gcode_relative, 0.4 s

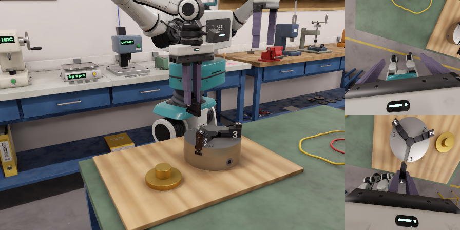R 301 -423 153, 1 0 -100, -34 -94 0, 19. L 368 -58 293, 0 0 -100, 0 -100 0, 128. Base. Camera 773 -1094 394, -60 73 -33, 78 63 -3

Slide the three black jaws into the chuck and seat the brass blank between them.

T1 G91 G1 X-9.2 Y1.5 Z-47.8 A0.3 B0.1 C-3.9 S1.5
